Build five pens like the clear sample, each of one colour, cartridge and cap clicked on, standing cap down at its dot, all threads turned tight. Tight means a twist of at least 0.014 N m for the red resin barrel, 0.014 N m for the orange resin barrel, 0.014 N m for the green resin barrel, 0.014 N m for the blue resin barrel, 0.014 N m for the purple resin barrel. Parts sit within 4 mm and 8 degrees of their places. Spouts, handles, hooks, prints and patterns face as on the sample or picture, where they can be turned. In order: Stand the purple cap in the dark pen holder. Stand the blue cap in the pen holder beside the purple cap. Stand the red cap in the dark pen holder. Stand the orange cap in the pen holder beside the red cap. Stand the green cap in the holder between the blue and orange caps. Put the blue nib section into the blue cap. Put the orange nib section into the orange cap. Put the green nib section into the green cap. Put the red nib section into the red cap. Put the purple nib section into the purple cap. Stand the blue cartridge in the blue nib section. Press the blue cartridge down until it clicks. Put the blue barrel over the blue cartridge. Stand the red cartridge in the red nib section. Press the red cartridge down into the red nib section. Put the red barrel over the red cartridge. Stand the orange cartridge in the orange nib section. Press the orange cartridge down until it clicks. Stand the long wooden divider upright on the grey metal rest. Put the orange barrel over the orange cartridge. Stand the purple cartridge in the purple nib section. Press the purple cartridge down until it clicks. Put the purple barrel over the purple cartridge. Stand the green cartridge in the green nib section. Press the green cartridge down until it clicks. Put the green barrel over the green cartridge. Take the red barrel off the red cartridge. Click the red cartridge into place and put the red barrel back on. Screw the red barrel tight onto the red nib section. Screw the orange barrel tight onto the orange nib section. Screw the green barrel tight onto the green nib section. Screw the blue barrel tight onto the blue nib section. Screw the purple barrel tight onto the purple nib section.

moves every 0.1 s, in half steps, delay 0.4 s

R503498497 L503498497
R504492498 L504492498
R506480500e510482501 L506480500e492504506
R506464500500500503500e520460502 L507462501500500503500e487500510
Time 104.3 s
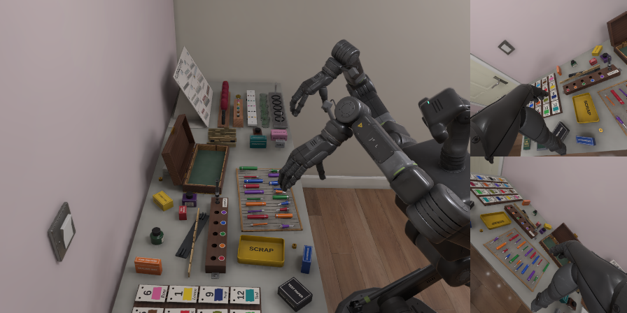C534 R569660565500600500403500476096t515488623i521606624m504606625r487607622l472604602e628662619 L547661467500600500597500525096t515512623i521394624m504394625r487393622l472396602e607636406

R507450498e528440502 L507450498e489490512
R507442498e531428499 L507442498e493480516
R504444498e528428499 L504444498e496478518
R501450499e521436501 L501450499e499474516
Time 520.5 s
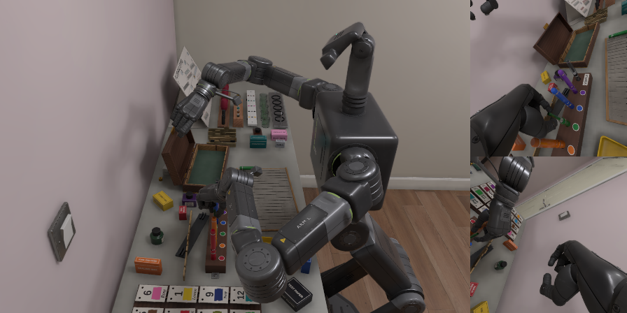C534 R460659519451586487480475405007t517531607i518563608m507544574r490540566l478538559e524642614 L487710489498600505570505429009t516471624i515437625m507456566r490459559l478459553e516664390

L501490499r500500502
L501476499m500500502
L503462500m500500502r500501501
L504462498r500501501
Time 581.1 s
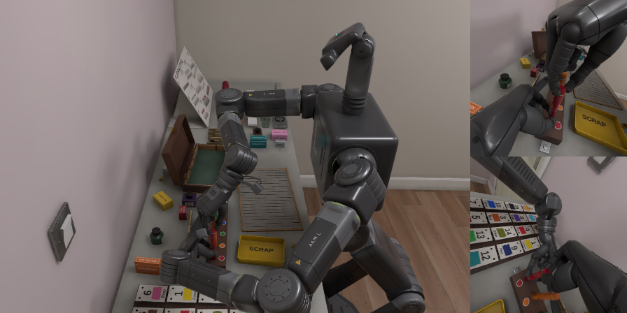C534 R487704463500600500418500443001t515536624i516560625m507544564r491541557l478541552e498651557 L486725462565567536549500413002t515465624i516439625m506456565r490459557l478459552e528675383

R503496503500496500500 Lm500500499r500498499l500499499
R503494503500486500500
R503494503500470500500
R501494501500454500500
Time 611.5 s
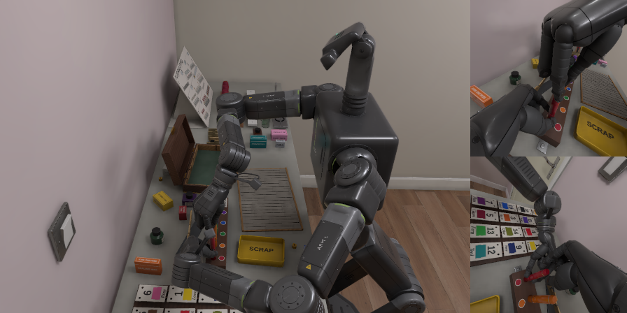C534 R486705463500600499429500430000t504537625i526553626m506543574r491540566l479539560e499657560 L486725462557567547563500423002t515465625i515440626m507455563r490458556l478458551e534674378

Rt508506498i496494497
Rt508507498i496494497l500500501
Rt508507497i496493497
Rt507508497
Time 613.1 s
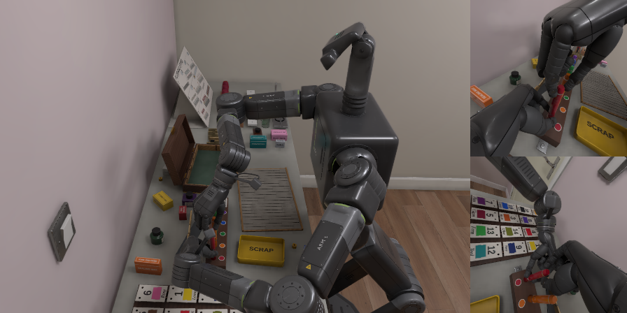C534 R486705463500600499429500430007t508530625i523560626m506544576r491540567l479539561e499657561 L486725462557567547563500423002t515465625i515440626m507455563r490457556l478458551e534674378

Rt508504500i496494499
hold
Ri496495497
Rt508505498i496495497
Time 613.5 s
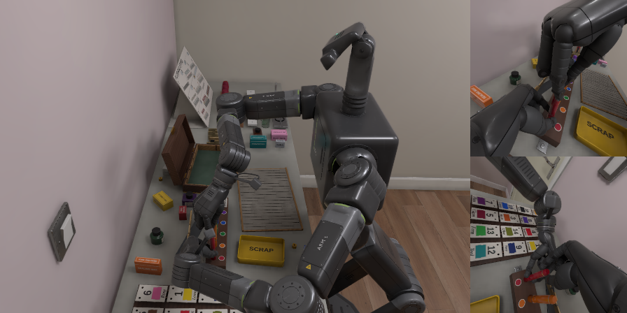C534 R486705463500600499429500430000t505538624i526553626m506544576r491540567l479539561e499656561 L486725462557567547563500423002t515465625i515440626m507455563r490457556l478458551e534674378

Rt509506498i496495497
Rt510508497i496496497
Rt510510497
Ri498495497
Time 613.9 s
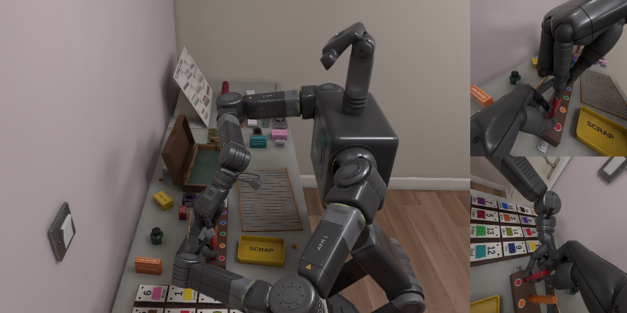C534 R486704463500600499429500430000t506535625i523553626m506544576r491540567l479539561e499656560 L486725462557567547563500423002t515465625i515440626m507455563r490457556l478458551e534674378

Rt507510497
Rt502499500i499501500
Rt501496500i499504500
Rt499496500
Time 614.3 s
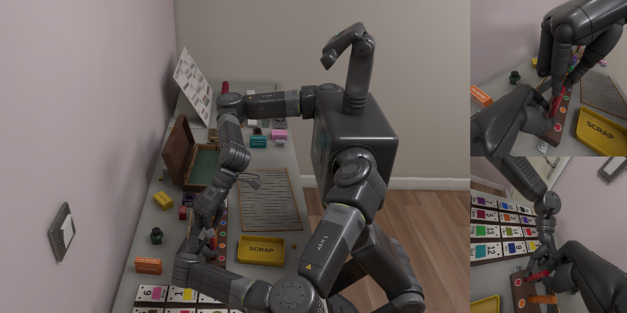C534 R486705463500600499429500430003t512533625i517557626m506544576r491540567l479539561e499657560 L486725462557567547563500423002t515465625i515440626m507455563r490457556l478458551e534674378

Rt496497500i503502500
Rt491500500i508499500
Rt488504500i511496500
Rt489506500i509494500
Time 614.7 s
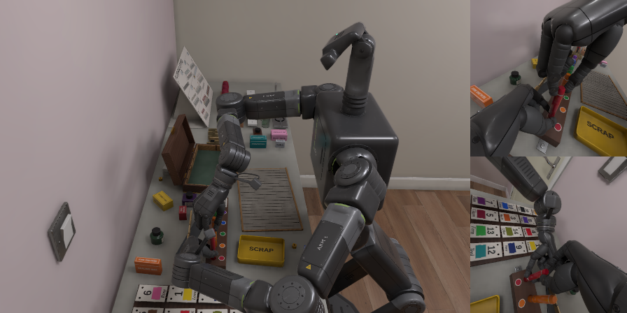C534 R486705463500600499429500430006t516531625i516560626m506544576r491540567l479539561e499657560 L486725462557567547563500423002t515465625i515440626m507455563r490457556l478458551e534674378

Rt496508499i504493499
Rt503509499i498492498
Rt508509499i495491498
Rt508505500
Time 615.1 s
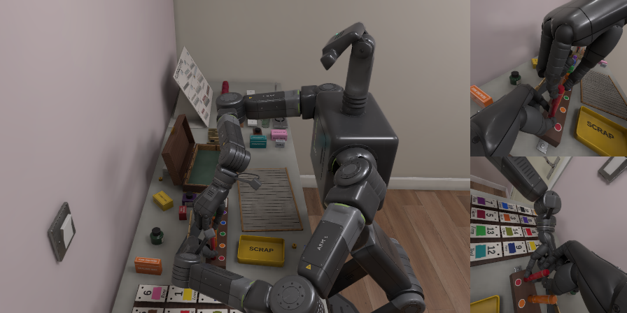C534 R486705463500600499429500430006t506531625i525559627m506544576r491540567l479539561e499657560 L486725462557567547563500423002t515465625i515440626m507455563r490457556l478458551e534673378

Ri496495499
Rt507504499
R503500503t507505499i496495498
Rt508505498i496494497
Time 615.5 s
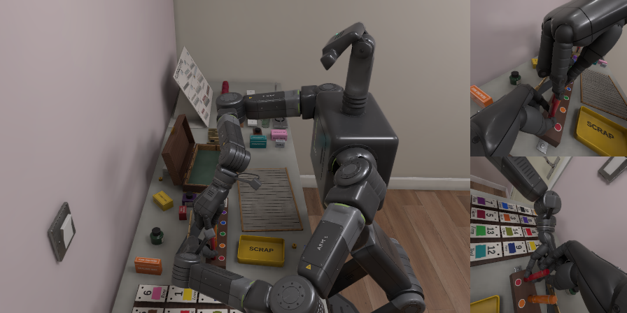C534 R486704463500600499429500430000t505538624i525553626m506544576r491540567l479539561e499656561 L486725462557567547563500423002t515465625i515440626m507455563r490457556l478458551e534674378

Rt508506498i496494497
Rt509507497i497493497
Ri497493497
Rt507509497
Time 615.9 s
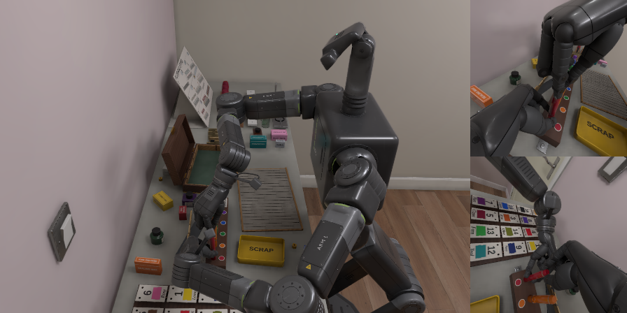C534 R486704463500600499429500430000t508535625i522555627m506544576r491540567l479539561e499657561 L486725462557567547563500423002t515465625i515440626m507455563r490457556l478458551e534674378

R501498501t503500500i499500500
Rt501498500i499503500
Rt500496500i499504500
Rt498497500i501503500
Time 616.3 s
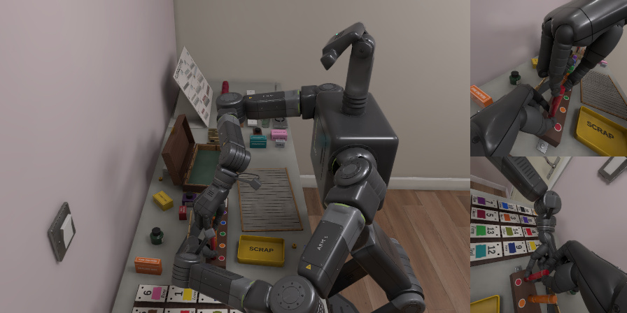C534 R486705463500600499429500430003t514533625i516557626m506544576r491540567l479539561e499657561 L486725462557567547563500423002t515465625i515440626m507455563r490457556l478458551e534674378

Rt493499500i506501500
Rt489503500i511497500
Rt488506500i511494500
Rt493507499i506494499
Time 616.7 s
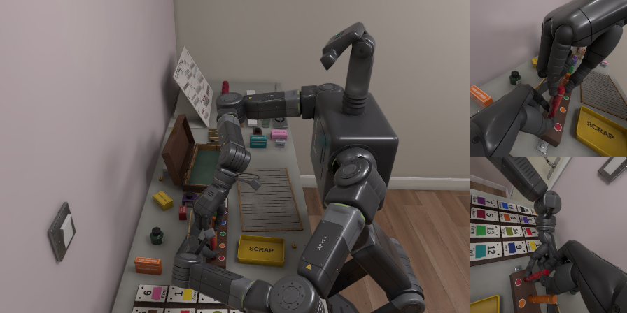C534 R486705463500600499429500430008t515530625i515561626m506544576r491540567l479539561e499657561 L486725462557567547563500423002t515465625i515440626m507455563r490457556l478458551e534674378

Rt501508499i500493498
Rt507509499i496491498
Rt508508499i495491498
Rt507504500i496494499
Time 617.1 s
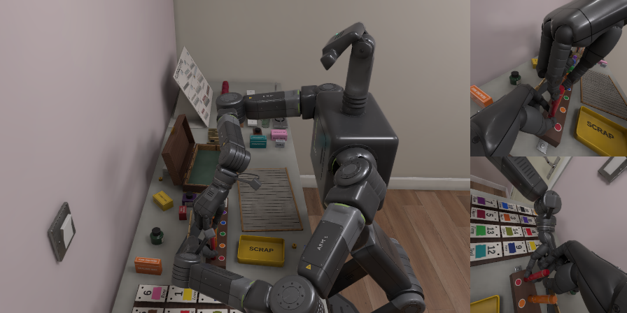C534 R486705463500600499429500430004t504532625i527558627m506544576r491540567l479539561e499657561 L486725462557567547563500423002t515465625i515440626m507455563r490457556l478458551e534673378

Rt507504500
Rt508504499i497495498
Rt508505498i496495497
Rt509506498i496494497
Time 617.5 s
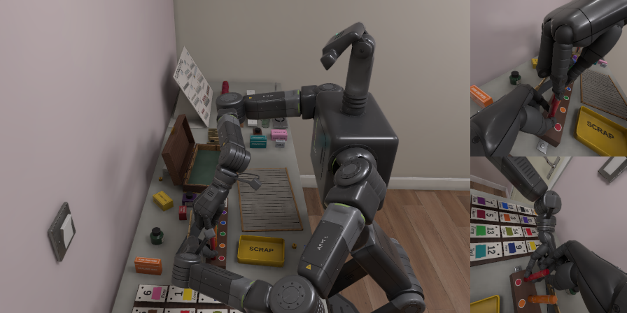C534 R486705463500600499429500430000t505538624i525553626m506544576r491540567l479539561e499657561 L486725462557567547563500423002t515465625i515440626m507455563r490457556l478458551e534674378

Rt509507498i496494497
Ri496493498
Rt506509497
Rt505509497
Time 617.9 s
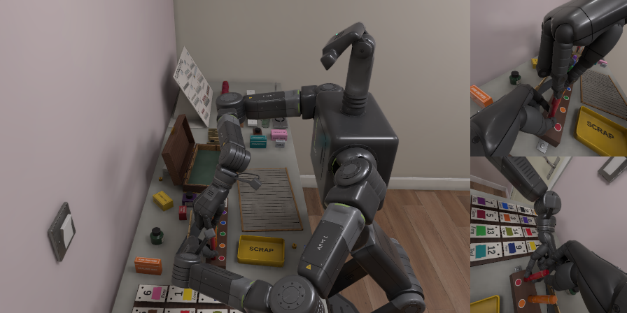C534 R486705463500600499429500430000t508535625i522555626m506544576r491540567l479539561e499657561 L486725462557567547563500423002t515465625i515440626m507455563r490457556l478458551e534674378

Rt501498499i499501499
Rt500495500i499504500
Rt499496500i500504500
Rt495498500i504502500
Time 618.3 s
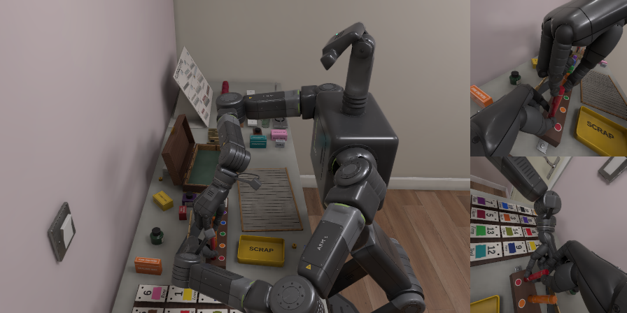C534 R486705463500600499429500430003t515534625i516558627m506544576r491540567l479539561e499657561 L486725462557567547563500423002t515465625i515440626m507455563r490457556l478458551e534674378

Rt490502500i509498500
Rt487505500i511495500
Rt491507500i508494500
Rt498507500i503493499
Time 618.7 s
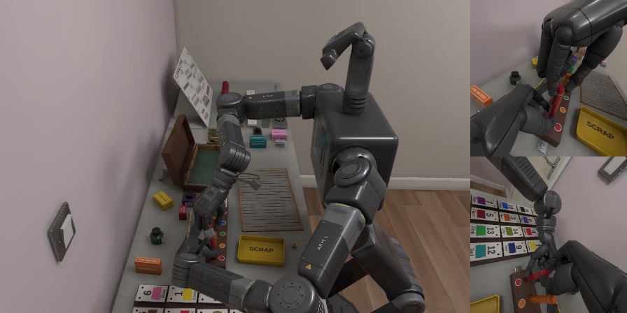C534 R486705463500600499429500430009t515529625i515561627m506544576r491540567l479539561e499657561 L486725462557567547563500423002t515465625i515440626m507455563r490457556l478458551e534674378

Rt505508499i497492498
Rt508509499i495491497
R501500501t508505499i496494498
Ri497495498
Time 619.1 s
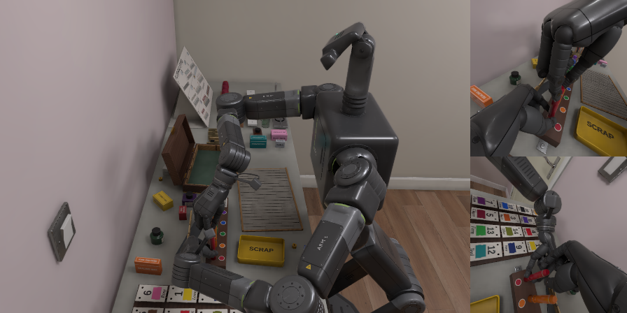C534 R486705463500600499429500430001t503534625i527557627m506544576r491540567l479539561e499657561 L486725462557567547563500423002t515465625i515440626m507455563r490457556l478458551e534674378

Rt508504499i497495498
R503498503i496495498
Rt508506498i496494497
Rt508506498i496494497
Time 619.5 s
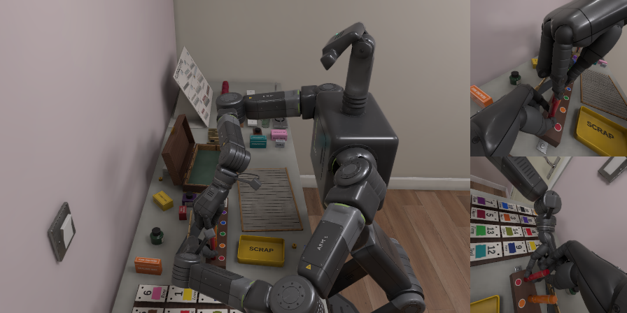C534 R486705463500600499429500430000t506537625i524554626m506544576r491540567l479539561e499657560 L486725462557567547563500423002t515465625i515440626m507455563r490457556l478458551e534674378

Rt508507497i496493497
Rt508508498
hold
Rt503500500i499501500
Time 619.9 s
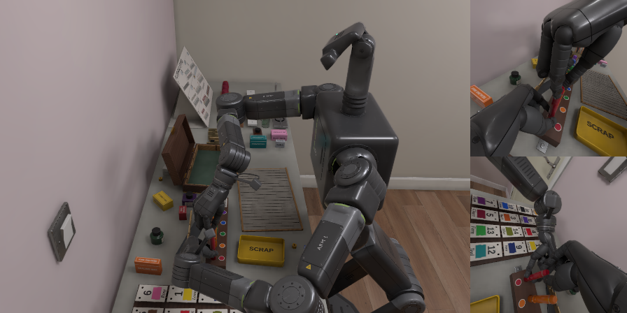C534 R486705463500600499429500430001t509534625i521556626m506544576r491540567l479539561e499657561 L486725462557567547563500423002t515465625i515440626m507455563r490457556l478458551e534674378

Rt501497499i499504500
Rt500496499i500504500
Rt496497500i502503500
Rt492500500i507500500
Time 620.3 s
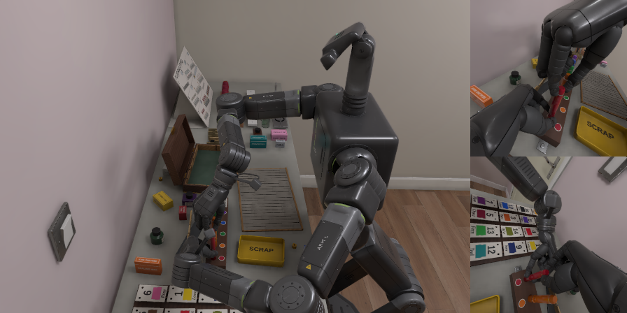C534 R486705463500600499429500430003t516533625i516558626m506544576r491540567l479539561e499657561 L486725462557567547563500423002t515465625i515440626m507455563r490457556l478458551e534674378

Rt488504500i511496500
Rt489506500i510494500
Rt495507500i505493500
Rt502508500i499492499
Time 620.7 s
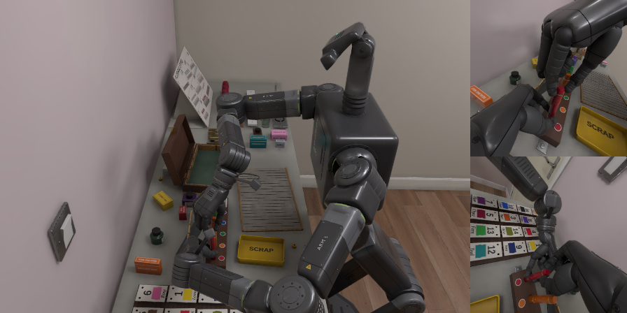C534 R486705463500600499429500430009t514529624i517562626m506544576r491540567l479539561e499657561 L486725462557567547563500423002t515465625i515440626m507455563r490457556l478458551e534674378

Rt507509499i495491498
Rt508506500i495493498
hold
Rt508504499i497495498
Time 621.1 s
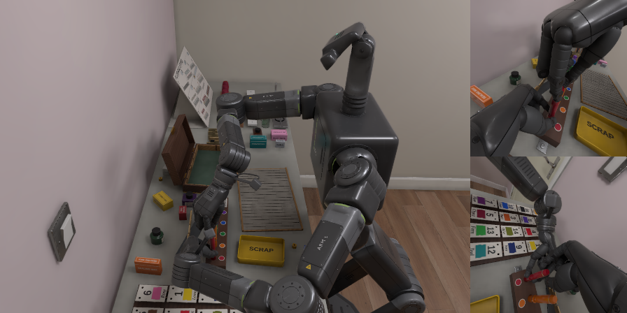C534 R486705463500600499429500430000t503535625i528556627m506544576r491540567l479539561e499657561 L486725462557567547563500423002t515465625i515440626m507455563r490457556l478458551e534674378

Ri497495498
Rt508505498i496495497
Rt508506498i496494497
Rt508507498i496493497
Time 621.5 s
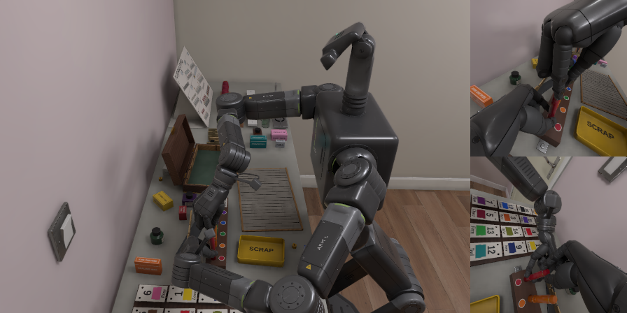C534 R486705463500600499429500430000t506537625i524554627m506544576r491540567l479539561e499657561 L486725462557567547563500423002t515465625i515440626m507455563r490457556l478458551e534674378

Rt508508497i497492497
hold
Rt503500499i498500500
Rt501498500i499502500
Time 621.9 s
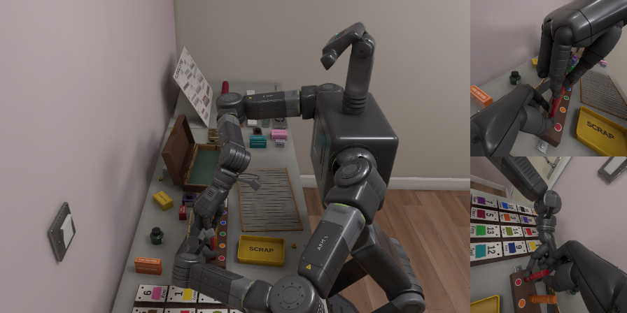C534 R486705463500600499429500430002t510534625i520557626m506544576r491540567l479539561e499657561 L486725462557567547563500423002t515465625i515440626m507455563r490457556l478458551e534674378

Rt501496500i499505500
Rt499497500i501503500
Rt494499500i505502500
Rt489503500i509498500
